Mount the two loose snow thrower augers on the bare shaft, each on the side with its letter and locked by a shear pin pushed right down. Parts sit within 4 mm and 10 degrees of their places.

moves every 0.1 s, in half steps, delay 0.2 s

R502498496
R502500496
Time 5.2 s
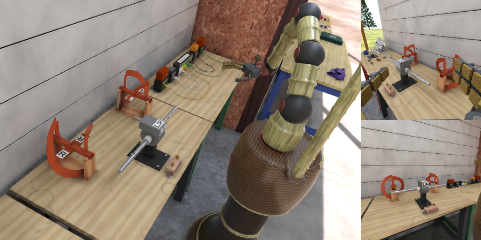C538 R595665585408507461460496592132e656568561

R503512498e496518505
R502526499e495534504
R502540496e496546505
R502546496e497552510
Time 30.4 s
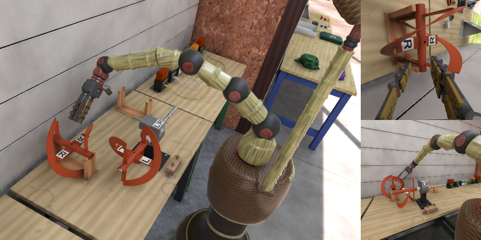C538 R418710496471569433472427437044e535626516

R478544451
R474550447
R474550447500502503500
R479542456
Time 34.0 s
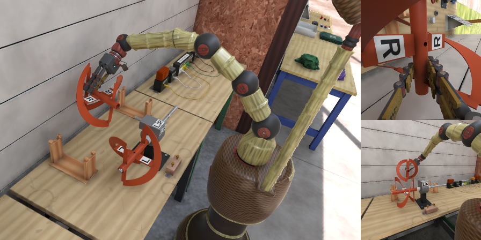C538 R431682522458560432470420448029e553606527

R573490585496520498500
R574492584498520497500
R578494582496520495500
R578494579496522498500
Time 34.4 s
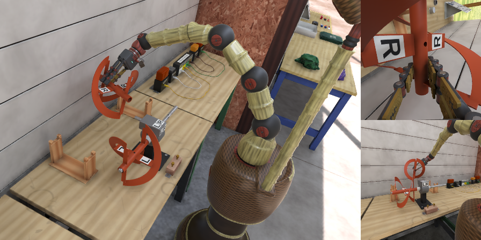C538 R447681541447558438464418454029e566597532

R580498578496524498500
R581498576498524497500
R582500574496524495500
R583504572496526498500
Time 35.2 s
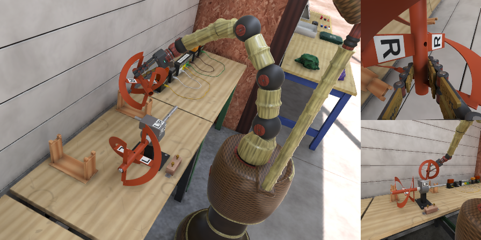C538 R481685575427557463451418471029e591585535

R589512563496528498500
R590516562494528499500
R592516561494530499500
R591520559496530498500
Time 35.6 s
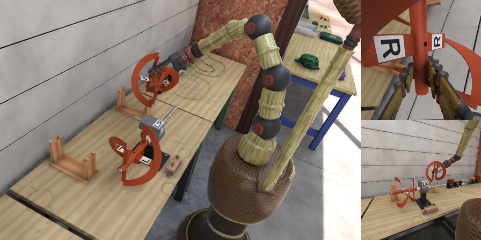C538 R497689587421557477446418481029e599583535

R590522555496530498500
R592530551493532498500
R592534548493532498500
R590542542495530496500
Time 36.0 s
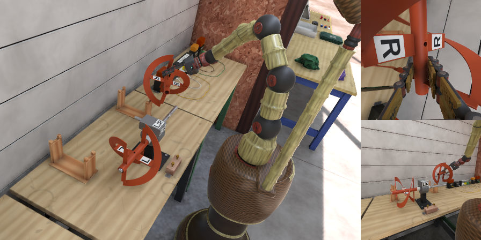C538 R519696602418557498443418497029e610582535

R586550537494530495500
R582562528491530492500
R579568520491528492500
R573570510490526490500
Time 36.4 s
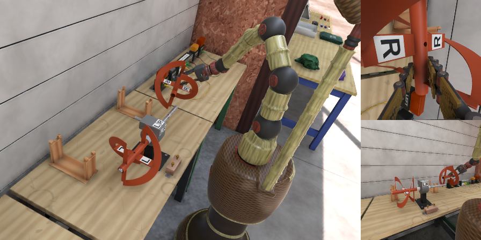C538 R535706610421560514441420510029e614583537

R565564503490522490500
R548548496491516492500
R531530494492510496500
R514508495494504499500
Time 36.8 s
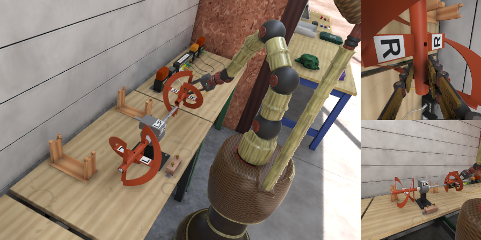C538 R551723613431568526437426525029e616588540

R506498495
Re488492534
R502490496495500504500
R503490498494500505500
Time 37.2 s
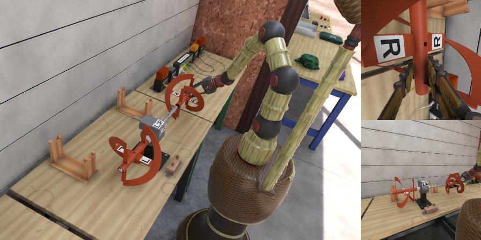C538 R553726612433569526436428526029e616588542

Re493494518
hold
R502492496
R501492494
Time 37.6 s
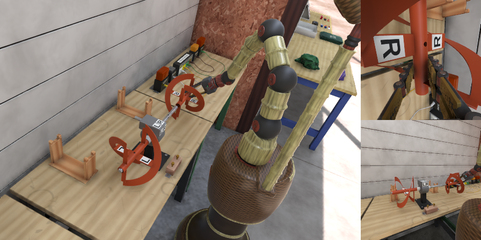C538 R553726612432569525437428527029e616587543

R497490487494500502500
R493490478
R492492473494500502500e488492494
R492492473e489494496
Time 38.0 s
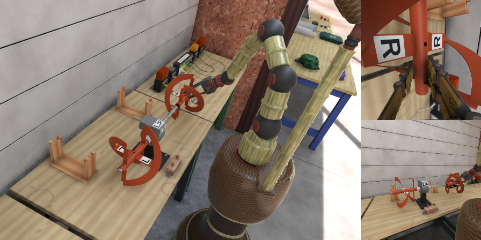C538 R552726611432570525436428528029e615587542

R493490475e491494494
R495492474e490500497
R490492464e488498491
R483492452e485496484
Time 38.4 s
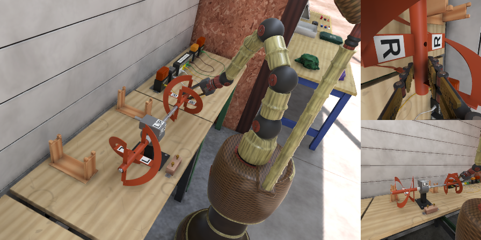C538 R550726606433570524436428529029e614586540

R476490435e481492475
R470490425e477490467
R468492419
R470492418
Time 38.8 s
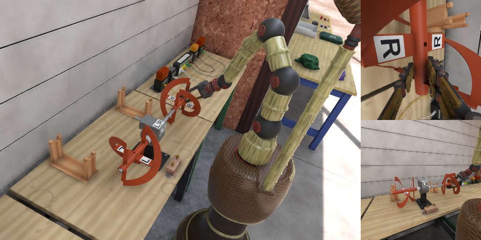C538 R544726593433570524436429529029e612584533

R468492419
R468494419
R468494419
R468496419
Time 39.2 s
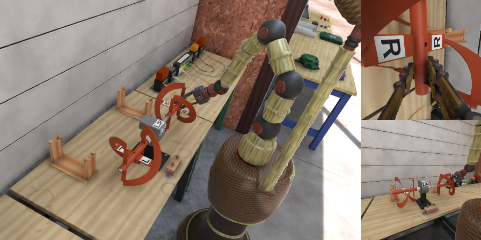C538 R537726576432570524436428529029e610582522

R472496428
R479496443
R487496460
R492498470
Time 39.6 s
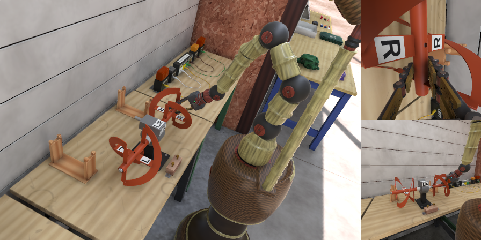C538 R531726562432570524436428529029e609582513

R495498476
R497498480
R498498484
hold
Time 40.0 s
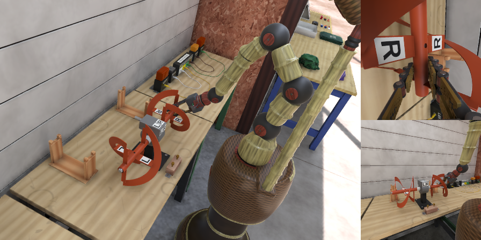C538 R529726558432570524436428528029e609583511

hold
hold
R503492498497500502500
hold
hold
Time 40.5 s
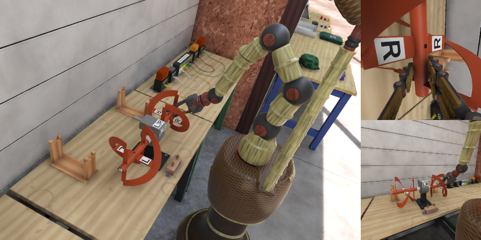C538 R528726557432570523436428529029e609583511

hold
R503492498497500502500
hold
hold
hold
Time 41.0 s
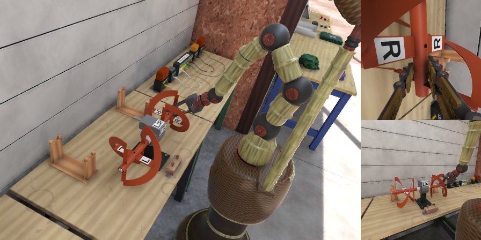C538 R528726557432570522436428529029e609583511

R503496498502500499511
hold
hold
hold
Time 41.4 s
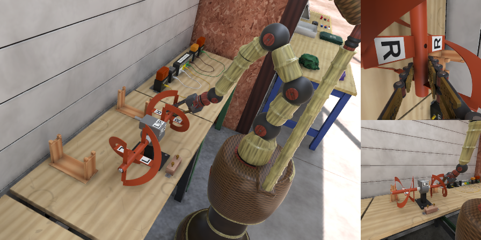C538 R528726557432570523436429528029e609583511

R503498498
hold
hold
hold
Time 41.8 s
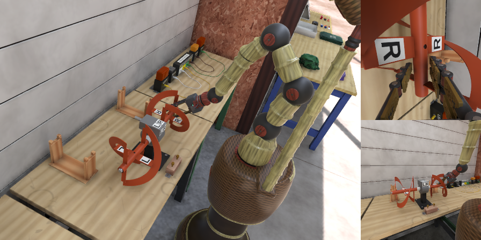C538 R528726557432570523436429528040e609582511

hold
hold
R503498498500502500500
R503498498502504499500
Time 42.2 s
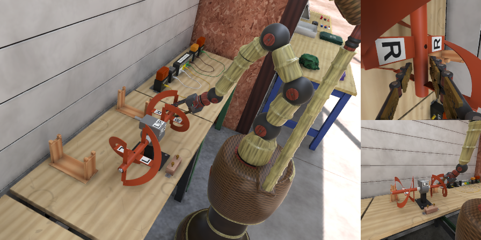C538 R528726557432570523436429528040e609583511

hold
hold
hold
R514486492
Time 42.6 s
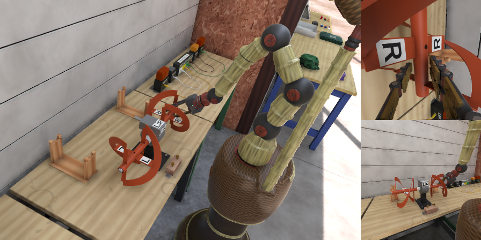C538 R529726556433570525436429529040e609583510

R529470482
R545448473501498502500
R552432465502496506500
R538426461501488512500
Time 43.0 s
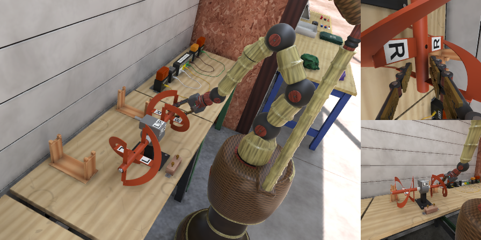C538 R534720553433570524436428528040e617579504

R517428459502478519500
R502440470499474518500
R498450481495474516481e506492501
R500458487493474513500e499496508
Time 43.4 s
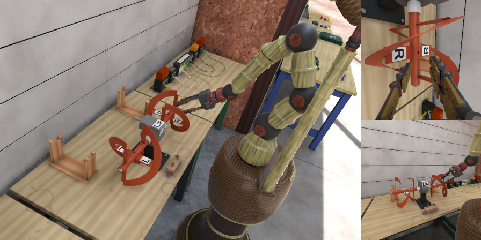C538 R539707546424562518441422521040e626574495

R503460488493474510500e497494515
R506462488494474505500
R507466490493472500500
R509468488492472496500
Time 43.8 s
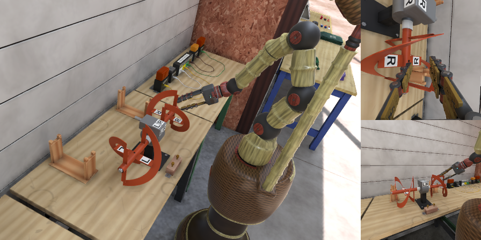C538 R539697542417556498444418513033e628571495

R510468487492472493500
R514470482493472488500
R516474478493472480500
R518478474493474475500
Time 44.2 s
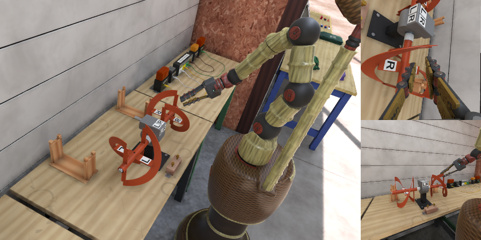C538 R541691539422560479438422505021e628568497

R517482469495476471500
R517488467498478468500
R515492463500482467500
R515498461502486466500
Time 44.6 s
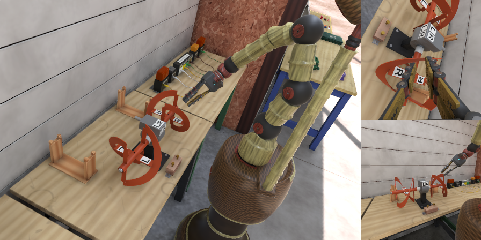C538 R544688534438571466425434497021e628566495

R514502462504490466500
R513508465507494467500
R510512464508498468500
R509518466508502471500
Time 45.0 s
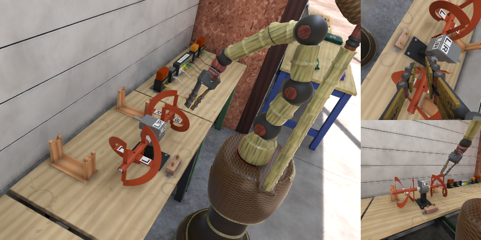C538 R547689525464586464410457487021e630564491

R507524467509504473500
R504530469511508474500
R501534472513510477500
R501540474513512480500
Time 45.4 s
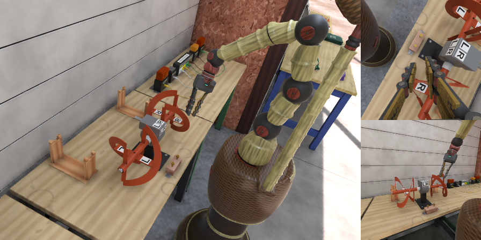C538 R547694518483594472403478488021e629564491

R501544474511514481500
R496548475511516484500
R495550476513518487500
R495554476513520490500
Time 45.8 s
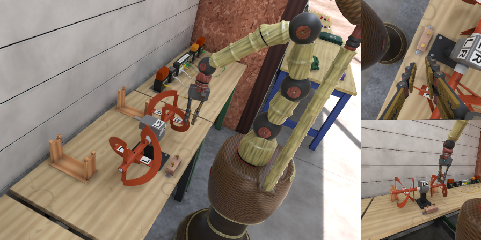C538 R547704512495598482400494496021e622565494

R495556476511522491500
R493558475510524493500
R492560476509524496500
R492562476509526498500
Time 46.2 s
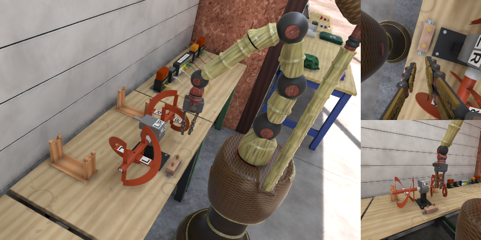C538 R545717507500600492401501512021e611567495

R491562474509526498500
R492560476507526500500
R491556479506524501500
R497542482502520503500
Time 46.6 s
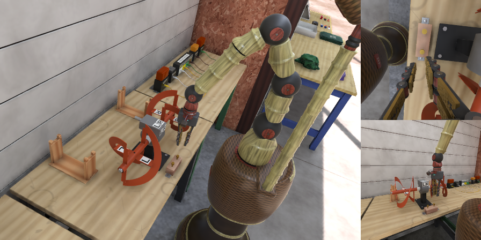C538 R543729502502600498404502528021e600570495

R499524488502514503500
R502508496
hold
hold
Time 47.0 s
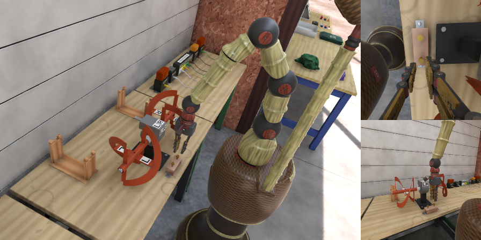C538 R541738498501600501408500540021e590575494

hold
hold
R501498502
R501498504
hold
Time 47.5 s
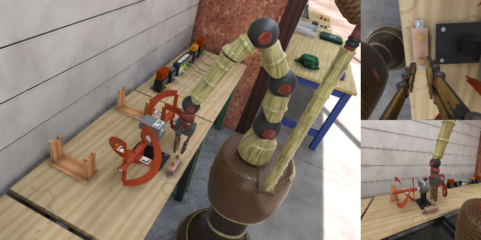C538 R541738498501600501408500540021e590575494

hold
hold
R503512500
R503528500
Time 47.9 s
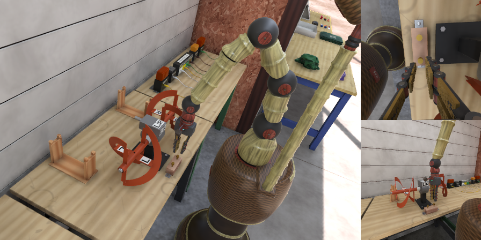C538 R541738499501600501408500540021e590575494

R503534500
R503528500
R503522500498500501500
R504518502
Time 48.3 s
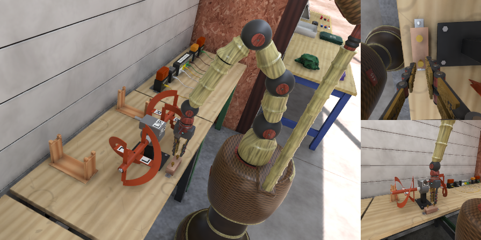C538 R541744499501600501408500540021e583579494

R504510502
hold
R503498500
R501498502500500500479
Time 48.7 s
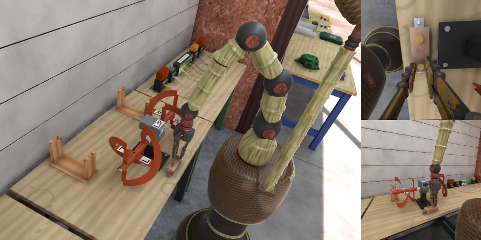C538 R542747499501600500408500540021e581580495

hold
hold
hold
hold
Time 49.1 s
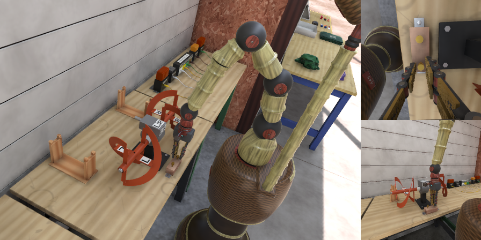C538 R541748499501600500408501540021e580581495

hold
hold
hold
hold
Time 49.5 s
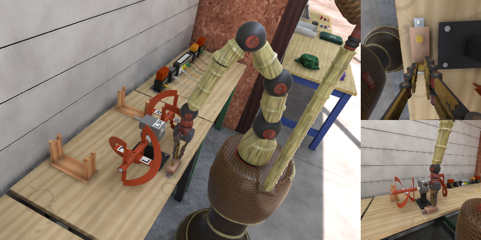C538 R542747499501600500408501540013e580580495

hold
hold
hold
R503476500
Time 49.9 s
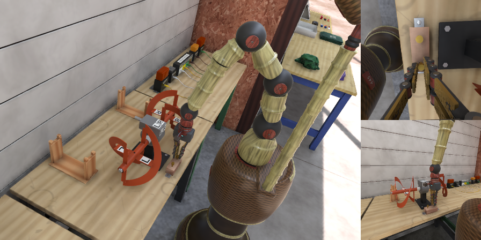C538 R542747499501600500408501540012e580580495

R503454500
R503430500
R504416502
R500400503
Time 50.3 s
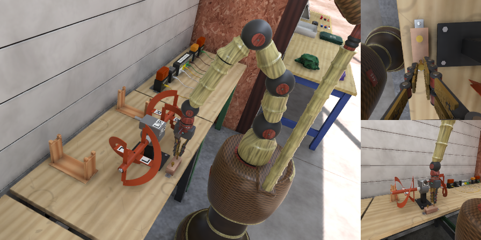C538 R542739499500600500408500540012e589576494

R501390502
R501386502
R501384502
R499384506
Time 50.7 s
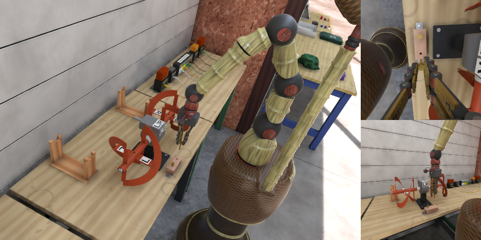C538 R542717499500600500408500540012e610567492

R497386512
R492390526
R486394541
R479404559
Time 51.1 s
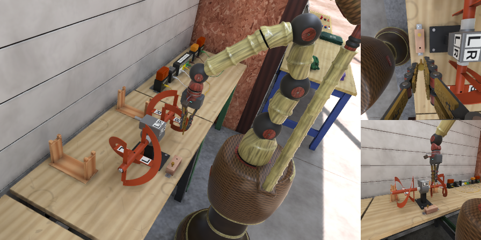C538 R540693501500600500408500540012e627564490

R473416573
R469436587
R464454598
R462470605
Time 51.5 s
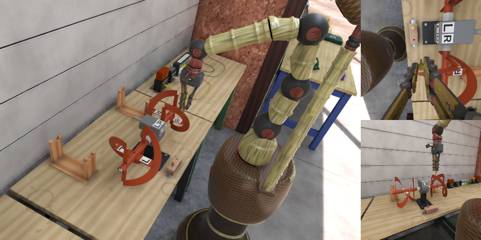C538 R535677513500600499408501540012e629563490

R463488606
R464518601
R468548590
R479578564
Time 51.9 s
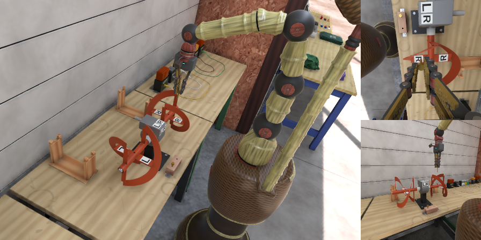C538 R526674537501600499408501540012e615564497

R488598540
R495604516
R500596503
R502574499
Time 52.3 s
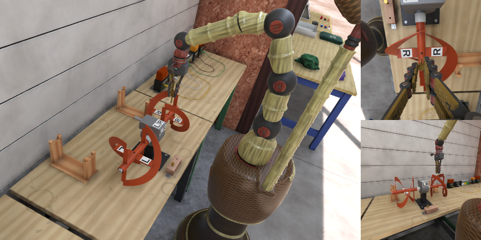C538 R522693547501600499408501540012e602568505

R503548500
R503522500
hold
hold
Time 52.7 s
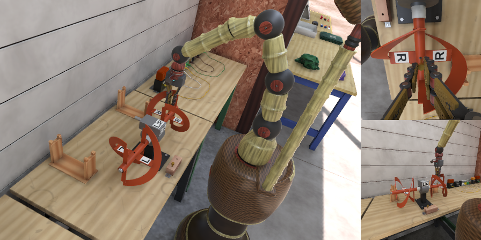C538 R523705547501600500408501540012e597571508

hold
R502498499
hold
R502498499
R502498496
hold
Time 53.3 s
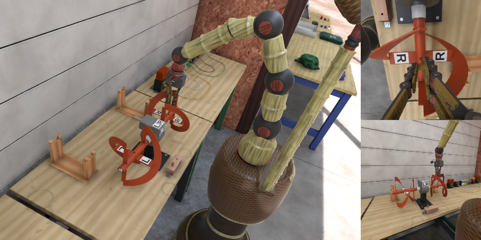C538 R522705547501600500408501540012e597571508

hold
hold
R503502500
R503508500
R503510500
